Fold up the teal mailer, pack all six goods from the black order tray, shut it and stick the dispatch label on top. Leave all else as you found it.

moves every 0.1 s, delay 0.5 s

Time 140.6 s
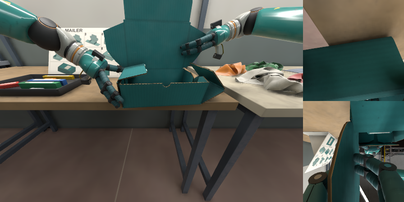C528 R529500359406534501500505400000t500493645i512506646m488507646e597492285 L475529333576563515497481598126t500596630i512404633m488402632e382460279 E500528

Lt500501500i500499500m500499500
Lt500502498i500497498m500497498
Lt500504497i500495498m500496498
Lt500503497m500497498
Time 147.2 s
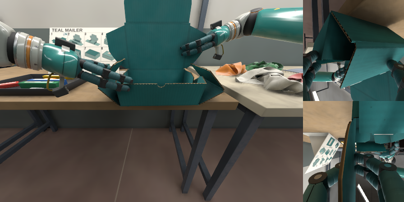C528 R529500359406534502500505400000t500493645i512507646m488507646e598493285 L471518323572540557442489581120t500569645i512431646m488433647e368463262 E500528

L516501501
L514501501
L512502500
L507502500
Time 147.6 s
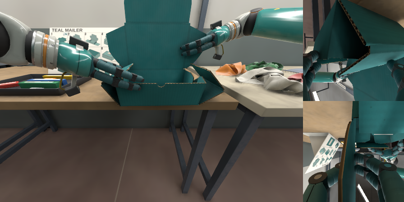C528 R529500359406534502500505400000t500493645i512507646m488507646e598493285 L478517323572540557442489581120t500569645i512432647m488433647e372464268 E500528

hold
hold
L500501500t500498500
L500502500t500492502i500505501m500504501
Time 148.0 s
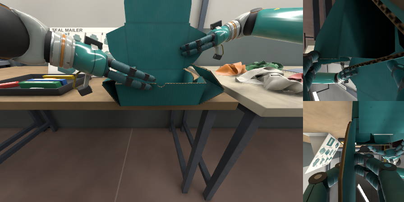C528 R529500359406534502500505400000t500493645i512507646m488507646e598493285 L485517323572540557442489581120t500570645i512432647m488433647e377465274 E500528

L500503500t500485503i500510502m500510502
L500503500t500484503i500512502m500511502
L500503500t500493502i500506502m500504501
L500503500t500501499i500501500m500499499
Lt500503499
